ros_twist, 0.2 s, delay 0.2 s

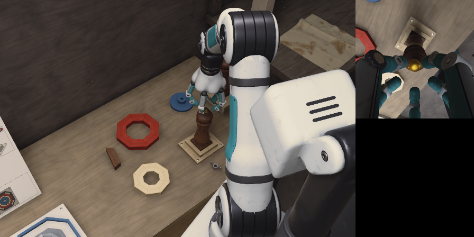R 403 -384 240, 0 0 -100, -80 60 0, 46, tips 0 -31 147, 29 -9 147, 18 25 147, -18 25 147, -29 -9 146. Base. Camera -62 455 1311, 36 -52 -77, -80 -59 3

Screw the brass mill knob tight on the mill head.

twist: {linear: {x: 0.002, y: 0.003, z: 0.141}, angular: {x: -0.01, y: -0.01, z: 0.00}}
gripper: {position: 0.059}
thumb: {thumb_x: 0.000, thumb_y: 0.000, thumb_z: 0.000}
index: {index_x: 0.000, index_y: 0.000, index_z: 0.000}
middle: {middle_x: 0.000, middle_y: 0.000, middle_z: 0.000}
ring: {ring_x: 0.000, ring_y: 0.000, ring_z: 0.000}
little: {little_x: 0.000, little_y: 0.000, little_z: 0.000}
cmd_vel: {linear: {x: 0.000, y: 0.000}, angular: {z: 0.00}}
